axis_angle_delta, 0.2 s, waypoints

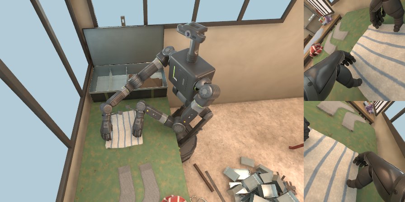R 638 -24 827, -1 -2 -100, 50 86 -2, 60, tips 15 9 124, 21 84 126, 4 84 125, -13 85 122, -28 87 109. L 452 43 828, -1 -2 -100, -69 -72 2, 60, tips 15 -9 124, 21 -84 125, 4 -84 125, -13 -85 121, -27 -87 109. Base. Camera 651 642 1933, -31 -56 -77, -87 49 0

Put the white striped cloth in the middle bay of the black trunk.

right position: 0.0 0.0 -0.8; rotation: 0.65 -0.66 -0.39 0.1; gripper: 6.0; thumb: 0.0 0.0 0.1; index: 0.0 0.0 0.0; middle: 0.0 0.0 0.0; ring: 0.0 0.0 0.0; little: 0.0 0.0 0.0
left position: -0.1 -0.1 -0.8; gripper: 6.0; thumb: 0.0 0.0 0.0; ring: 0.0 0.0 0.0; little: 0.0 0.0 0.0
base: 0.0 0.0 0.0
